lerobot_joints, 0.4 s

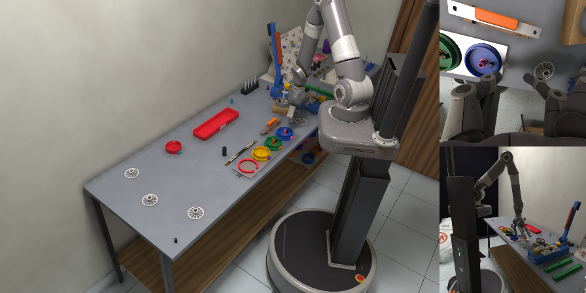R joints 60 37 0 133 -10 9 54, 249 -341 893, 1 -6 -100, -33 -94 5, 45, tips 0 -35 176, 30 125 157, 0 33 178, -30 125 156. Torso joints 876. Base. Camera 355 1282 1949, 14 -77 -62, -98 -18 0
{"j1.pos": 60.0, "j2.pos": 36.7, "j3.pos": -0.2, "j4.pos": 132.6, "j5.pos": -9.8, "j6.pos": 8.9, "j7.pos": 54.3, "grip.pos": 29, "thumb_x.pos": 0.0, "thumb_y.pos": -35.1, "thumb_z.pos": 175.9, "index_x.pos": 30.3, "index_y.pos": 124.8, "index_z.pos": 156.7, "middle_x.pos": 0.0, "middle_y.pos": 32.8, "middle_z.pos": 178.2, "ring_x.pos": -30.3, "ring_y.pos": 125.1, "ring_z.pos": 156.4, "t1.pos": 876.1, "forward.pos": 0.0, "left.pos": 0.0, "turn_left.pos": 0.0}

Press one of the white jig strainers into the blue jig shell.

{"j1.pos": 65.4, "j2.pos": 38.4, "j3.pos": -2.2, "j4.pos": 128.2, "j5.pos": 1.3, "j6.pos": 10.3, "j7.pos": 63.6, "grip.pos": 29, "thumb_x.pos": 0.0, "thumb_y.pos": -35.1, "thumb_z.pos": 175.9, "index_x.pos": 30.3, "index_y.pos": 125.1, "index_z.pos": 156.2, "middle_x.pos": 0.0, "middle_y.pos": 33.3, "middle_z.pos": 178.2, "ring_x.pos": -30.3, "ring_y.pos": 125.1, "ring_z.pos": 156.5, "t1.pos": 876.1, "forward.pos": 0.0, "left.pos": 0.0, "turn_left.pos": 0.0}
